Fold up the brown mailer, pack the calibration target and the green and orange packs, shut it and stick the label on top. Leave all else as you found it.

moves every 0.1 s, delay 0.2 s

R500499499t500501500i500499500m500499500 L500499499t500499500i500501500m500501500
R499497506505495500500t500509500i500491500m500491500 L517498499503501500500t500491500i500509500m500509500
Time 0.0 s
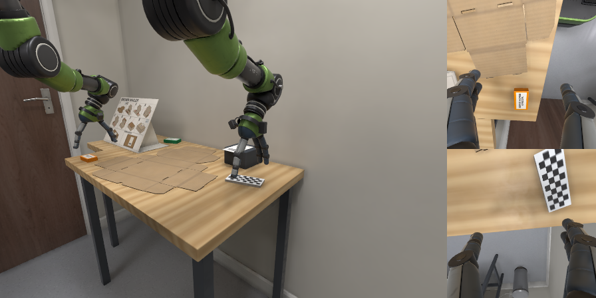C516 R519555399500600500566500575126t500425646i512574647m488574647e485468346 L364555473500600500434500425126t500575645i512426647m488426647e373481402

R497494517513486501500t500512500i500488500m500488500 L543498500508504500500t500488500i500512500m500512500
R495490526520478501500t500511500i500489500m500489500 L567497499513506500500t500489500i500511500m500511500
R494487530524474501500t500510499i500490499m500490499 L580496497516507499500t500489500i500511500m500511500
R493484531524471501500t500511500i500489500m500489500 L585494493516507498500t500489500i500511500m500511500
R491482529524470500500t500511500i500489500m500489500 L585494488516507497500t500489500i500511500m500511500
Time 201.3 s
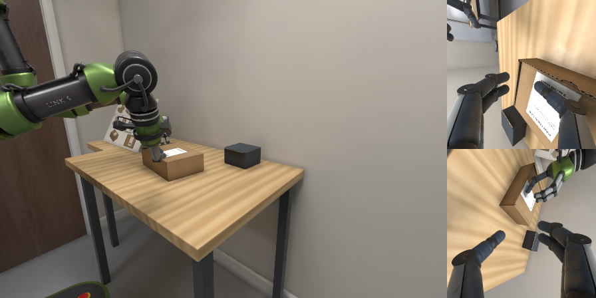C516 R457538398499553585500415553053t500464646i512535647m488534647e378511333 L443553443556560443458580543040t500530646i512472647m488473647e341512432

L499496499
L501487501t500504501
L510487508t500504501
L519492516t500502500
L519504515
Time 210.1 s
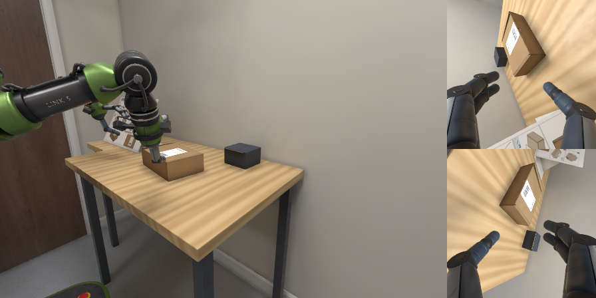C516 R457538398499553585500415553073t500454646i512544647m488544647e378511333 L387539485584553485448585509072t500545646i512456647m488456647e324511411

hold
hold
R499499499
hold
hold
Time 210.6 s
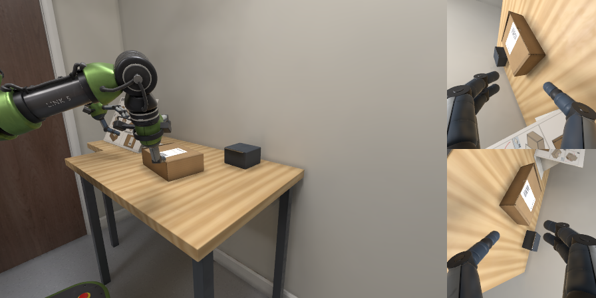C516 R457538398499553585500415553073t500454646i512544647m488544647e378511333 L387539485583553486448585509072t500545646i512456647m488456647e324511411

hold
hold
hold
hold
hold
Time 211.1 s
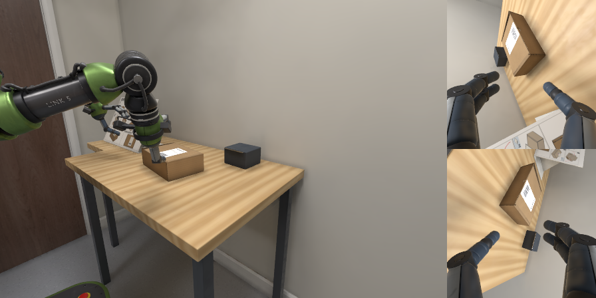C516 R457538398499553585500415553073t500454646i512544647m488544647e378511333 L387539485583553486448585509072t500545646i512456647m488456647e324511411

done
